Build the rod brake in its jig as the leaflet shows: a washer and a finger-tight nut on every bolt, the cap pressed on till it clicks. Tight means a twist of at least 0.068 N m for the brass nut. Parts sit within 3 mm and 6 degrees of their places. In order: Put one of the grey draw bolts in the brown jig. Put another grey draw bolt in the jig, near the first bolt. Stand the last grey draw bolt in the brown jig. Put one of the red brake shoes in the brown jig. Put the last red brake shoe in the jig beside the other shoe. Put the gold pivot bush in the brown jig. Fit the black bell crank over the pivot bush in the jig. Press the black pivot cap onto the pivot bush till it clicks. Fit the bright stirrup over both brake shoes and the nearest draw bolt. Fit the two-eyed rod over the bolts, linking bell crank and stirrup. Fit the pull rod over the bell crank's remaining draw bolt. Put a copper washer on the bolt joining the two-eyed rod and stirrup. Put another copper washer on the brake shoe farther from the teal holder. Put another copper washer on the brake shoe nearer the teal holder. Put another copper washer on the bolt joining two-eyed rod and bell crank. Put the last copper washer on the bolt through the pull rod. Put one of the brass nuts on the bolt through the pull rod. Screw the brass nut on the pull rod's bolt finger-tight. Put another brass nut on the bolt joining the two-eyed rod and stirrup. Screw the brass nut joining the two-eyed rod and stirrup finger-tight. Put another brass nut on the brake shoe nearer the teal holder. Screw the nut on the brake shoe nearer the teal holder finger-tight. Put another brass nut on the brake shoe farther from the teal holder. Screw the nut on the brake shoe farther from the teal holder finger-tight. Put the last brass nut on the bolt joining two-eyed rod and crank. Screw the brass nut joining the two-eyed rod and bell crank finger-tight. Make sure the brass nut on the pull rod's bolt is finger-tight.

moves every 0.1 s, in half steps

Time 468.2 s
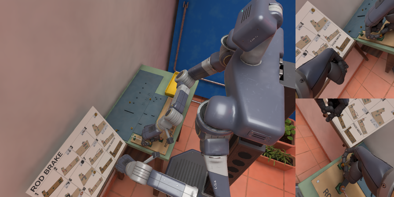C550 R501745378500600500400500493000t511537606i526554608m507544572r490540564l478540557e552703455 L476736339500600500566500425000t521456580i518453624m506456574r490460566l478461560e560691283

Rt505503498i496496497
Rt505503498
Rt506503498i496496497
Rt506504498i497496497
Ri497496497
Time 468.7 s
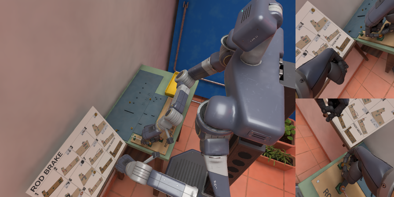C550 R501745378500600500400500493000t515535606i521555608m507544572r490540564l478540557e552703455 L476736339500600500566500425000t521456580i518453624m506456574r490460566l478461560e560691283

Rt505505497
Rt503499499i499501499
Ri499503499
Rt501498499i499505499
Rt499498500i501504500
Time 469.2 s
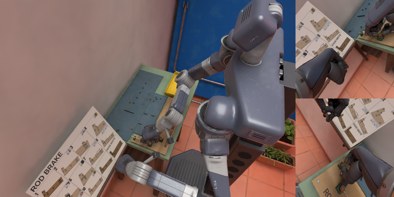C550 R501745378500600500400500492002t519534606i518558607m507544572r490540564l478540557e552703455 L476736339500600500566500425000t521456580i518453624m506456574r490460566l478461560e560691283

Rt495499500i504502500
Rt491501500i508498500
Rt490502500i508496500
Rt494503500i505496500
Rt499504500i500495499
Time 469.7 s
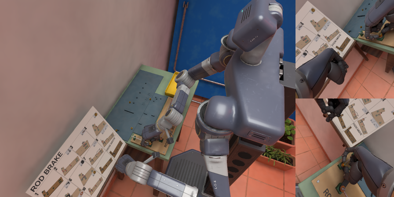C550 R501745378500600500400500493001t508535606i527557608m507544572r490540564l478540557e552703455 L476736339500600500566500425000t521456580i518453624m506456574r490460566l478461560e560691283

Rt504506499i497493498
Rt505507499i496493498
Rt505504499
hold
Rt505503498i496496497
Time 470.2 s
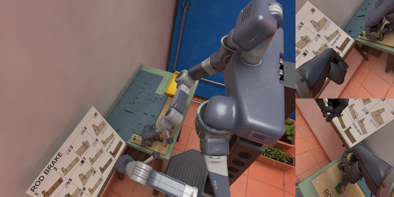C550 R501745378500600500400500493000t511537606i526554608m507544572r490540564l478540557e552703455 L476736339500600500566500425000t521456580i518453624m506456574r490460566l478461560e560691283

Rt506503498
Rt506503498i496496497
Rt507504497i497496497
Ri497496497
Rt505505497
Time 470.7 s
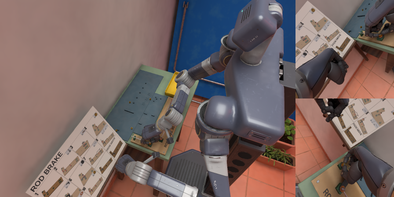C550 R501745378500600500400500493000t517535606i520556608m507544572r490540564l478540557e552703455 L476736339500600500566500425000t521456580i518453624m506456574r490460566l478461560e560691283

hold
Rt502499500i499501500
Rt501498500i499504500
Rt500497500
Rt497498500i503503500
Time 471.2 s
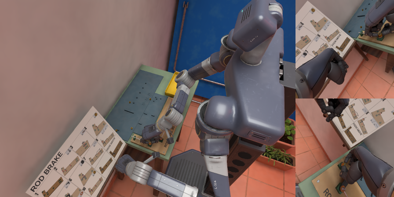C550 R501745378500600500400500492004t518533606i518559608m507544572r490540564l478540557e552703455 L476736339500600500566500425000t521456580i518453624m506456574r490460566l478461560e560691283

Rt493500500i507500500
Rt490502500i509497500
Rt492503500
Rt497504499i502495499
Rt502505499i498494498
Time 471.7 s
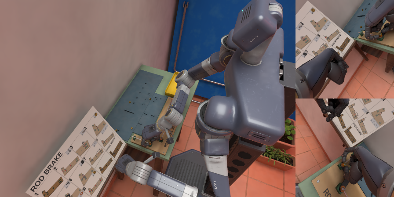C550 R501745378500600500400500493000t508535606i528556608m507544572r490540564l478540557e552703455 L476736339500600500566500425000t521456580i518453624m506456574r490460566l478461560e560691283

Rt505507499i496493498
Rt505504499i496495498
hold
Rt505503498
Rt505503498i497496497
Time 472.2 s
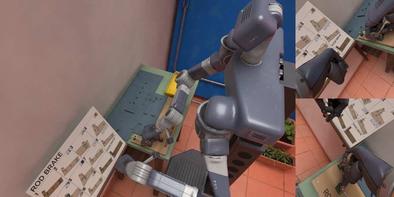C550 R501745378500600500400500493000t512536606i525554608m507544572r490540564l478540557e552703455 L476736339500600500566500425000t521456580i518453624m506456574r490460566l478461560e560691283

Rt506504498i497496497
Rt506504498i496496497
hold
Rt505505497i497496497
hold
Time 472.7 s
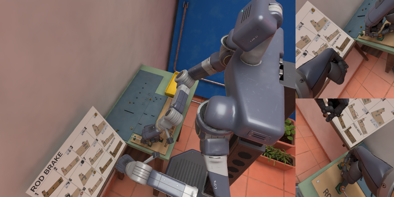C550 R501745378500600500400500493000t516535606i520556608m507544572r490540564l478540557e552703455 L476736339500600500566500425000t521456580i518453624m506456574r490460566l478461560e560691283

Rt502499500i499500500
Rt501498500i499503500
Rt501497500i499505500
Rt499498499i502504499
Rt495500500i506501500
